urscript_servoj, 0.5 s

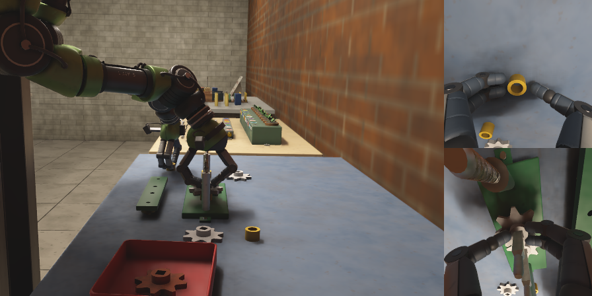R joints -41 -11 94 -34 -59 -121, 380 -27 44, 0 0 -100, -99 11 0, 19, tips 0 -18 129, 12 18 130, -12 17 130. L joints 8 -28 101 -42 -63 -96, 270 313 7, 0 0 -100, 25 97 0, 35, tips 0 27 129, 12 -26 131, -12 -25 131. Torso joints 815. Base. Camera 388 -1014 320, 3 98 -18, 100 -2 2
servoj([-0.7227, -0.1847, 1.6478, -0.5896, -1.0307, -2.1120]) # right
rq_move(217) # right
set_thumb([0.000, -0.018, 0.129]) # right
set_index([0.012, 0.018, 0.130]) # right
set_middle([-0.012, 0.017, 0.130]) # right
servoj([0.1383, -0.4880, 1.7591, -0.7326, -1.0938, -1.6752]) # left
rq_move(184) # left
set_thumb([0.000, 0.027, 0.129]) # left
set_index([0.012, -0.026, 0.131]) # left
set_middle([-0.012, -0.025, 0.131]) # left
set_torso([0.815])
set_base([0.000, 0.000, 0.0000])

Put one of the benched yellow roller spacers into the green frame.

servoj([-0.7242, -0.1859, 1.6486, -0.5912, -1.0310, -2.1096]) # right
set_thumb([0.000, -0.019, 0.129]) # right
set_index([0.012, 0.019, 0.130]) # right
set_middle([-0.012, 0.018, 0.130]) # right
servoj([0.1379, -0.4879, 1.7575, -0.7336, -1.0919, -1.6739]) # left
rq_move(213) # left
set_thumb([0.000, 0.019, 0.129]) # left
set_index([0.012, -0.020, 0.131]) # left
set_middle([-0.012, -0.020, 0.131]) # left
